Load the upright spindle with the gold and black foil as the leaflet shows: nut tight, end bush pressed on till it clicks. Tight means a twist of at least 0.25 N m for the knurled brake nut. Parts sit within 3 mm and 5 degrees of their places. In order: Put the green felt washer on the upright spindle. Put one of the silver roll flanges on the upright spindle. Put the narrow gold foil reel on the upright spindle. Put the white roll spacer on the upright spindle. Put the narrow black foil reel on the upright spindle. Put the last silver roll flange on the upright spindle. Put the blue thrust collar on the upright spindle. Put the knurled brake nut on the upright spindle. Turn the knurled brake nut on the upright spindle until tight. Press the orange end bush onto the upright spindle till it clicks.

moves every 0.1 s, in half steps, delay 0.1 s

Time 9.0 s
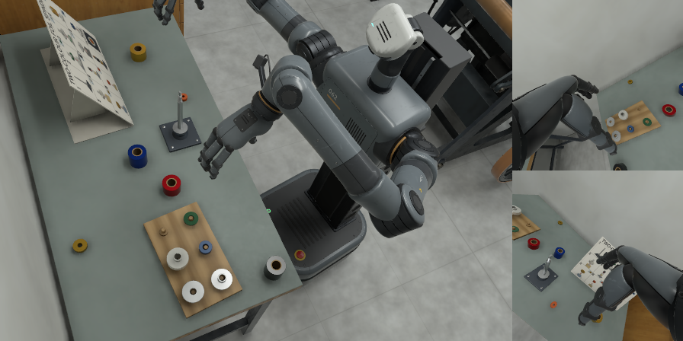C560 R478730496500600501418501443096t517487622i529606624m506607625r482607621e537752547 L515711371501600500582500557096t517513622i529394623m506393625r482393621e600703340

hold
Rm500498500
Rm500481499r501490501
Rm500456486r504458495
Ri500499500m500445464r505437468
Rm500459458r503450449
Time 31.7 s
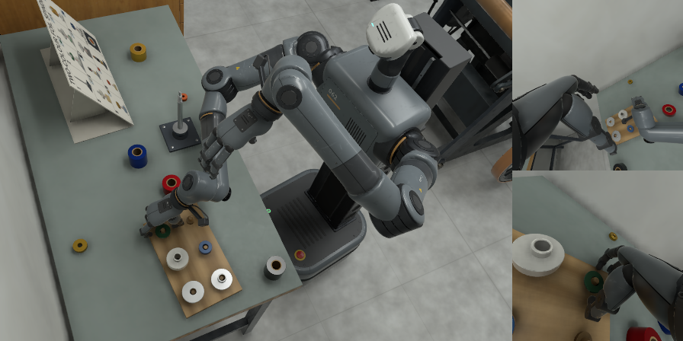C560 R476819369500600500404500471036t517511613i527582616m506544571r487540563e509772468 L515711371501600500582500557096t517513622i529394623m506393625r482393621e600703340

Rm500500502
hold
hold
R500486500
R500468500499500498500
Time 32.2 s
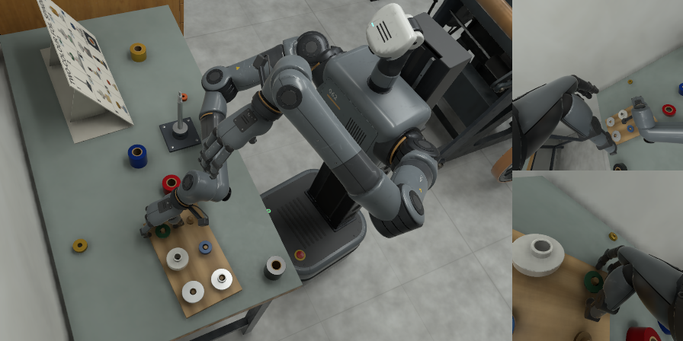C560 R476819369500600500404500471040t517508617i527585618m506544575r487540566e509772468 L515711371501600500582500557096t517513622i529394623m506393625r482393621e600703340

R500454503493496495500
R499452511485492491500
R495468517479488486500
R494488518473484483500e495506563
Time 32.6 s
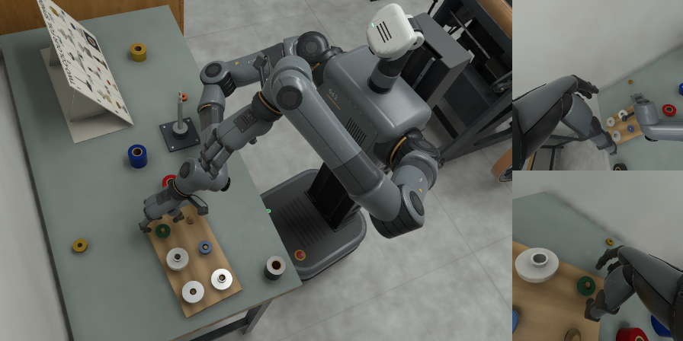C560 R475809370505600492406502467040t517508617i527585618m506544575r487540566e507770472 L515711371501600500582500557096t517513622i529394623m506393625r482393621e600703340

R494498518470484483500e499508565
R494498518470484483500
R495500519469486481500
R494502521472486482500
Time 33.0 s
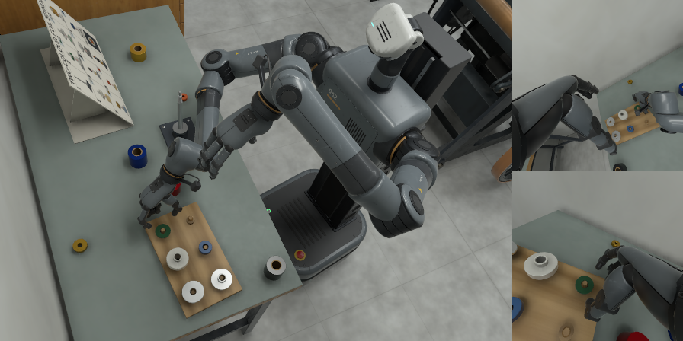C560 R475809373519594473411505455040t517508617i527585618m506544575r487540567e507772485 L515711371501600500582500557096t517513622i529394623m506393625r482393621e600703340

R492500519475486485500
R494498515479488486500
R498500510488494492500
hold
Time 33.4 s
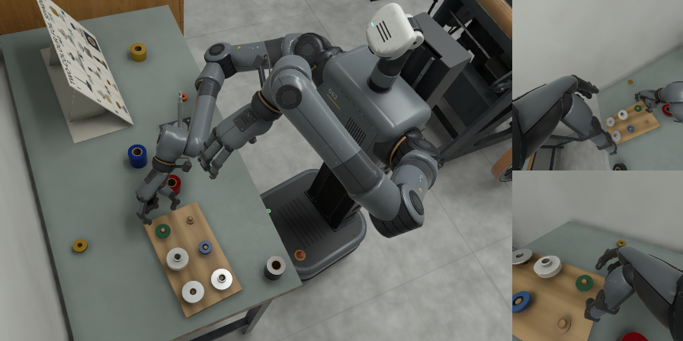C560 R474809377532586460416506446040t517508617i527585618m506544575r487540567e509774495 L515711371501600500582500557096t517513622i529394623m506393625r482393621e600703340

hold
R502500499500500500500
hold
R500500500t500498502i500503503
Rt500492505i501509506
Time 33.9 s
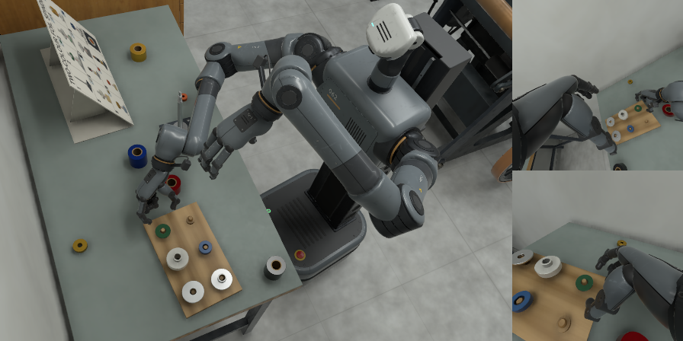C560 R474809377533585459416506446040t517508617i527585618m506544575r487540567e509774496 L515711371501600500582500557096t517513622i529394623m506393625r482393621e600703340

Rt500485506i501515506
Rt500484503i501512503
R500500500i501509499
Rt500494499
